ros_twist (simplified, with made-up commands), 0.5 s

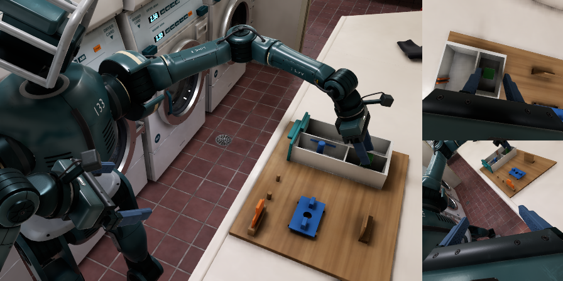R 345 -62 1306, 5 81 -59, 97 -18 -16, 110. L 601 509 1140, 50 11 -86, 23 -97 1, 48. Base. Camera 750 -328 1823, -47 59 -65, 78 63 1

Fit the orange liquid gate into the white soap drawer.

right_twist: {linear: {x: 0.000, y: 0.000, z: 0.000}, angular: {x: 0.00, y: 0.00, z: 0.00}}
right_gripper: {position: 0.110}
left_twist: {linear: {x: -0.093, y: -0.194, z: 0.034}, angular: {x: 0.00, y: 0.00, z: -0.02}}
left_gripper: {position: 0.053}
cmd_vel: {linear: {x: 0.000, y: 0.000}, angular: {z: 0.000}}
